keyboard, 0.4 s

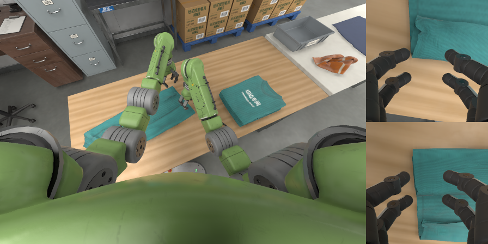R 37 619 394, 0 100 0, -80 0 -60, 41, tips 18 -29 147, 18 29 147, -18 29 147, -18 -29 147. L -88 620 557, 0 100 0, -80 0 -59, 44, tips 18 30 147, 18 -30 147, -18 -30 147, -18 30 147. Base. Head 0 66. Camera 1516, 0 92 40, 100 0 0

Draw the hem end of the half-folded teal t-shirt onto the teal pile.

R> r1 s1 L> r1 s1 B 6 1 -1.4
